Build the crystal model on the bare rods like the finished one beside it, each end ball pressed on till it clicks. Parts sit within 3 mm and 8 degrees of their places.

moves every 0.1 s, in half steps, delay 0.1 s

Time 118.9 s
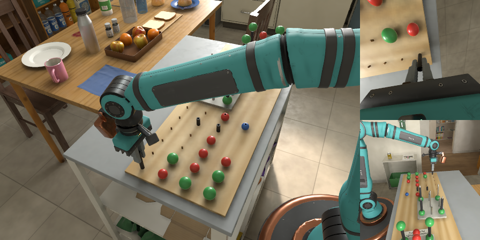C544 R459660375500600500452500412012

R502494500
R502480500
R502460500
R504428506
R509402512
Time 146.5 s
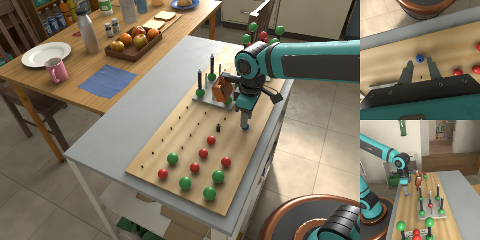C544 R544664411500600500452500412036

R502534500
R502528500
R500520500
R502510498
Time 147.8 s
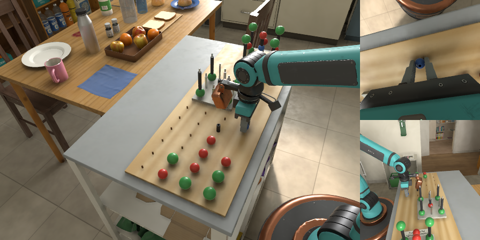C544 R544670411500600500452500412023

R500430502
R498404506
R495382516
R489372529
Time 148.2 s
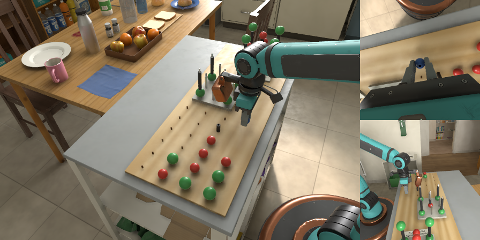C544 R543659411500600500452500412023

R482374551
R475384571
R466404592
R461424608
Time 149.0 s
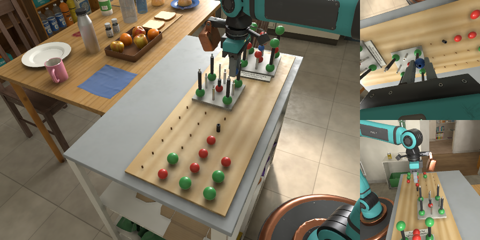C544 R533629440500600500452500412023

R465506602
R472514581
R480520551
R491522526
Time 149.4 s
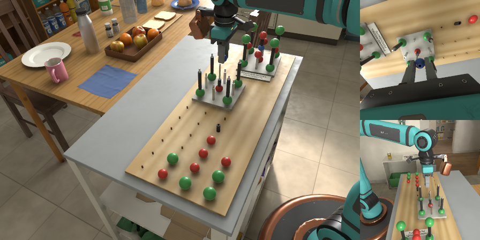C544 R528631457500600500452500412023

hold
R500508500
hold
hold
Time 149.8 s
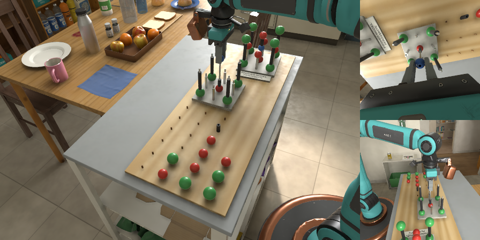C544 R527633459500600500452500412023

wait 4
R500496496
hold
hold
hold
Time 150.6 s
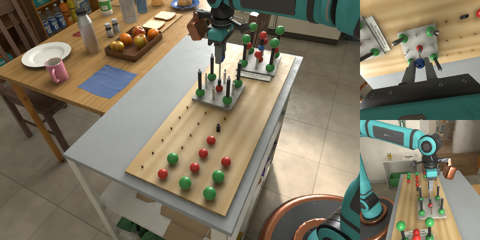C544 R527633459500600500452500412023

R502506498
R502516498500500498500
R502528498
R500536498
R500548498
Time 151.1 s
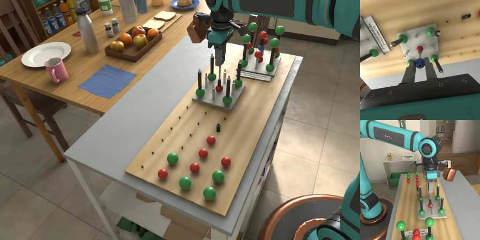C544 R527637459501600500452500412023

R500562498
R502564498
R502558498
R502542496
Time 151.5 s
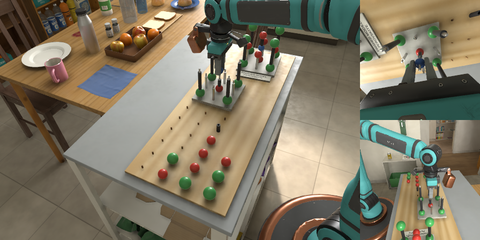C544 R527648459501600500452500412023

R502530496
hold
hold
hold
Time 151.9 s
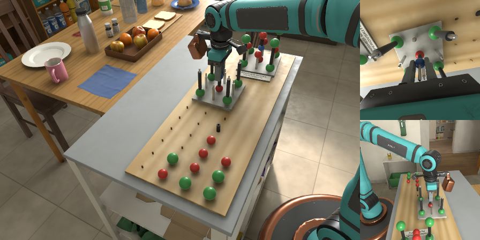C544 R527652459501600500452500412023

hold
R500498498500500500512
hold
hold
hold
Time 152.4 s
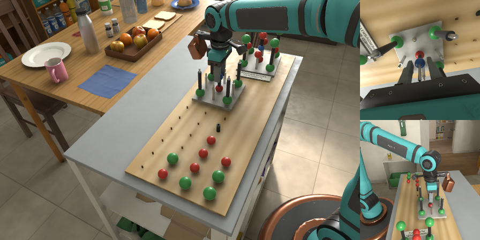C544 R527652459501600500452500412035

R502488498
R502472498
R502444498
R500414498
R500388494
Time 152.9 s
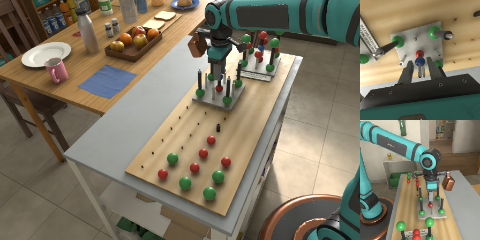C544 R527647459501600500452500412035

R499372488
R499376468500500500487
R495394440
R492426406
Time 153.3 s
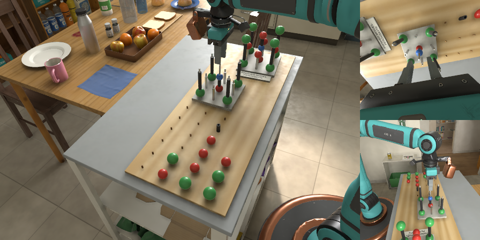C544 R527628457501600500452500412025

R490460380
R490494366
R488518362
R488540366500500502500
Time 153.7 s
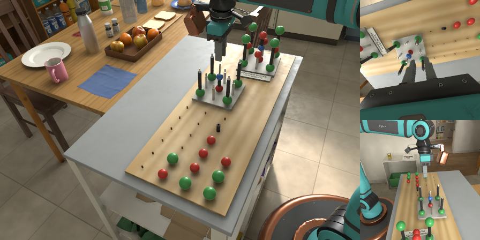C544 R524621438501600500452501412022

R488560376
R491582392
R494602410
R495616430
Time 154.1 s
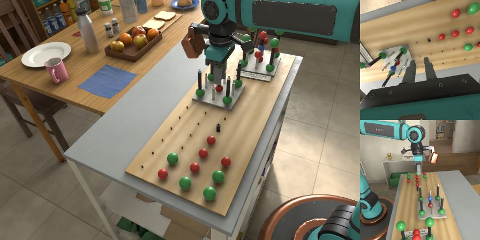C544 R522632418500600501452501412022

R498620450
R499612468
R501596482
R502574490
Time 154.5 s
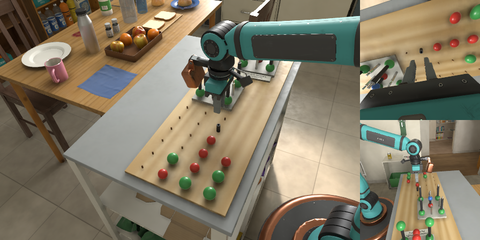C544 R521652410500600500452500412022

R502552496
R502532498
hold
hold
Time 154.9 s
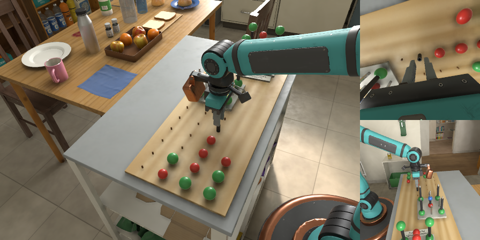C544 R521661409500600500452500412022

hold
R500498498
hold
R500500498
R502514500
R502528500
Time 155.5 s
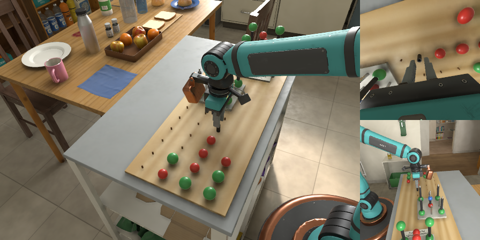C544 R521662409500600500452500412022

R502536500
R502532498
hold
hold
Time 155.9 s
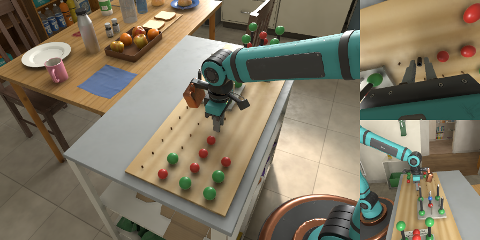C544 R521667409500600500452500412022

R502500500
R500500500500500500477
hold
hold
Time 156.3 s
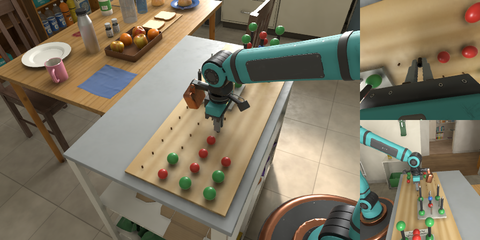C544 R521667409500600500452500412012

hold
R502496498
R502482498
R502462498
R500432502
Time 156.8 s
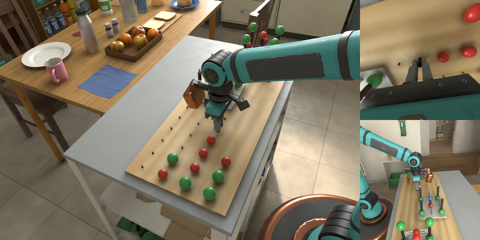C544 R521665409500600500452500412012

R500406506
R503386518
R506376534
R507380556
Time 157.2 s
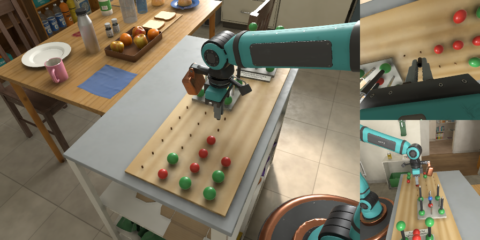C544 R521649412500600500452500412012

R510390578
R511412600
R513430616
R514452625
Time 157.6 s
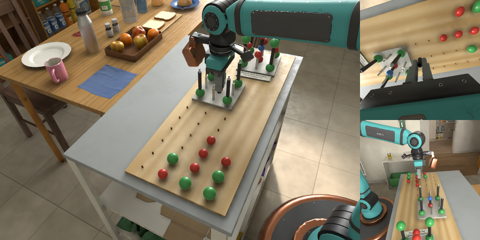C544 R523633427500600500452500412012

R514468631
R514484625
R513492618
R513498598
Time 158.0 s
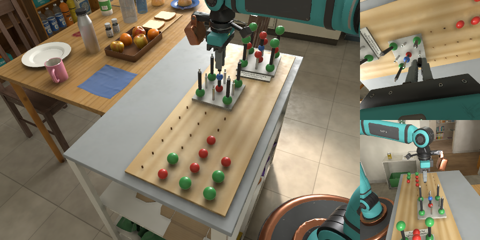C544 R525629448500600499452499412012

R510502578
R506506550
R503510526
R502508510
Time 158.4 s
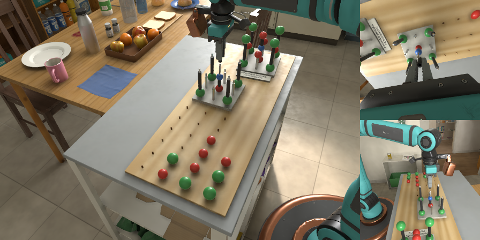C544 R527630459500600500452500412012

hold
hold
hold
hold
R502506498
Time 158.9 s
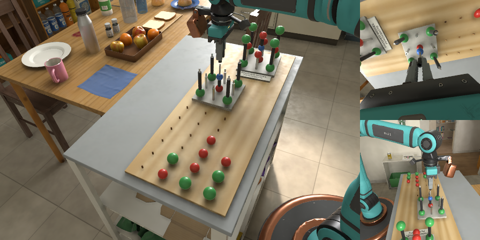C544 R527631459500600500452500412012

R502516498
R502530498
R500538498
R500546496
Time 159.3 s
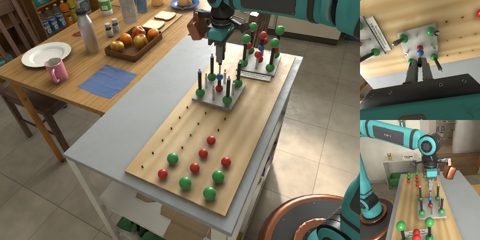C544 R527635459500600500452500412012

R500548496
R502542496
R502530498
R502516498
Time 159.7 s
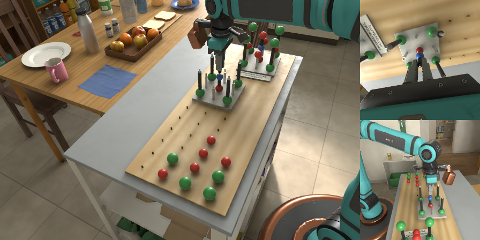C544 R527643459500600500452500412012

hold
hold
hold
R500498498500500500511
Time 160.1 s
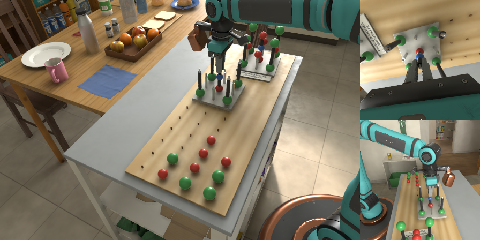C544 R527644459500600500452500412012

hold
hold
hold
R502494498
R502480498
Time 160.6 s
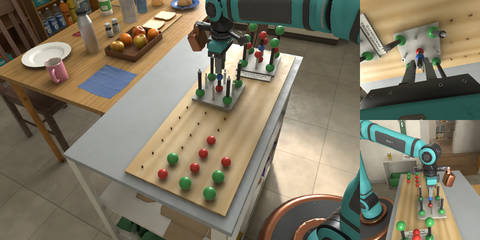C544 R527644459500600500452500412023

R500462496
R500434490
R497414478500500500517
R492408450
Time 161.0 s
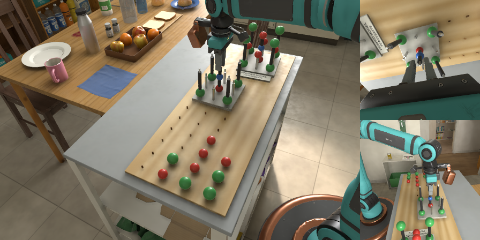C544 R527637459500600500452500412023

R486418421
R481442391
R478470375
R476492367
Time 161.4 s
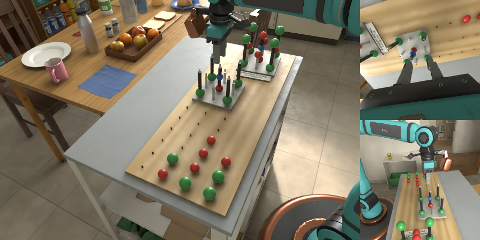C544 R524625446500600500452500412040

R476508365
R476520365
R478530367
R478546373
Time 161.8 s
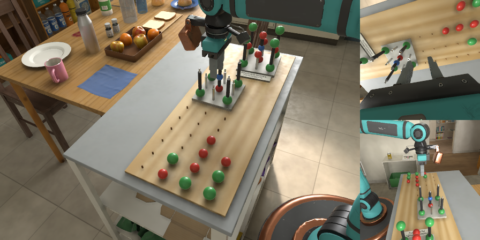C544 R519627424500600500452501412040

R478560381
R481578395
R484594411
R489604430
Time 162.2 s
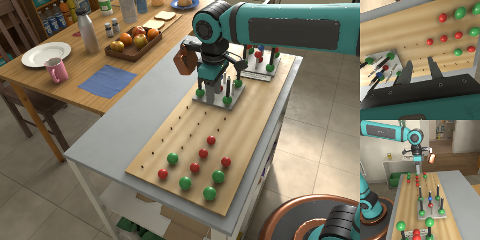C544 R515637405501600500452501412040

R494606450
R497596470
R499580482
R500558492
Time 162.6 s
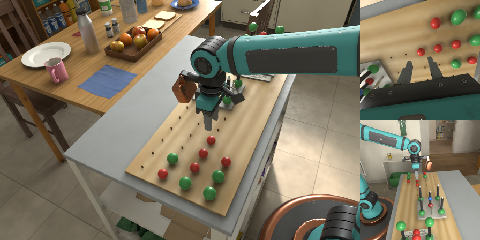C544 R514654397501600500452500412040

R502540496
hold
hold
hold
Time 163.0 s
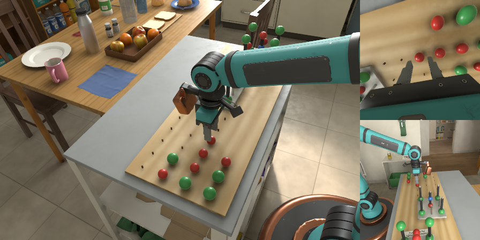C544 R514661396500600500452500412040

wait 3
R500500500
hold
R502500502
R502498500
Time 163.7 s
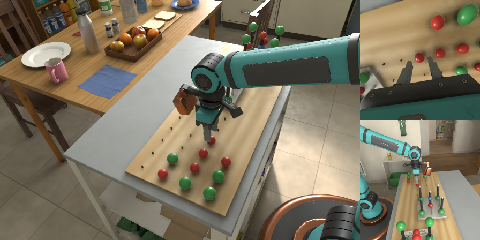C544 R514661396500600500452500412040

hold
hold
R502508500
R502520500
R502534500
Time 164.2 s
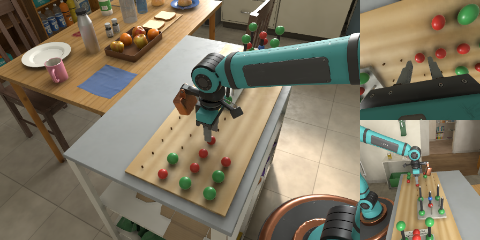C544 R514663396500600500452500412040

R500538500
R502534498
R502524498
R502514498
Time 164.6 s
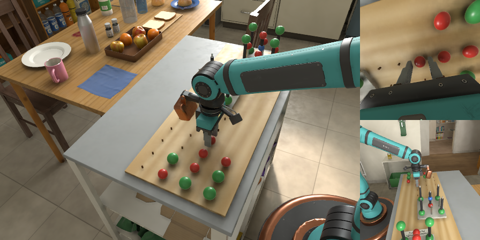C544 R514669396500600500452500412040

hold
hold
hold
R502496500500500500478
hold
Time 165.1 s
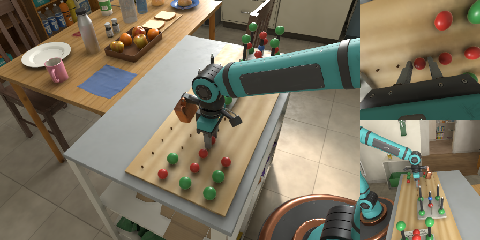C544 R514670396500600500452500412040

hold
hold
R500490498
R500474498
R502448500
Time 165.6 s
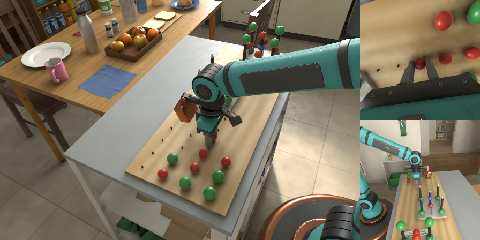C544 R514669396500600500452500412028

R502420504
R505396516
R509382532
R514382551
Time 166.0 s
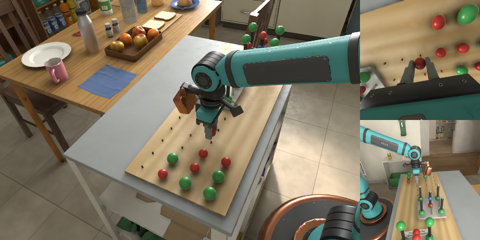C544 R514656398500600500452500412028

R519388571
R524404591
R529420607
R532436619502500500500
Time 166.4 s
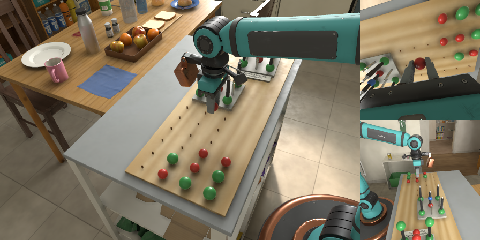C544 R517638410500600499452499412028

R532450627
R534464631
R534474633
R534482633
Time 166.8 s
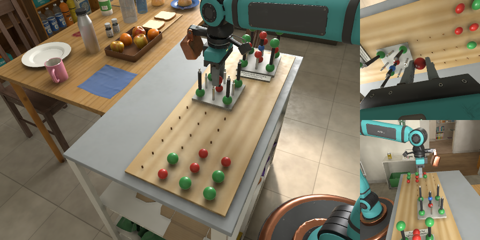C544 R523630431500600500452499412028

R534488635
R534498635
R534512633
R532534621
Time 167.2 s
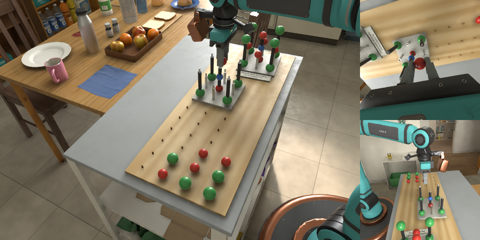C544 R529629453500600500452499412028

R527558601
R519572571
R512576543
R507564520
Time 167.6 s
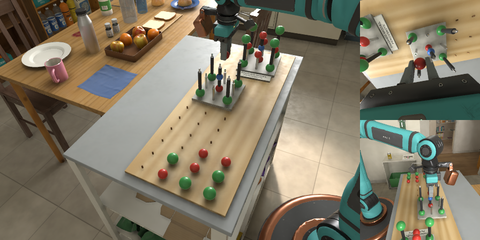C544 R533638469500600500452500412028

R504548506
R500528500
R500514498
hold
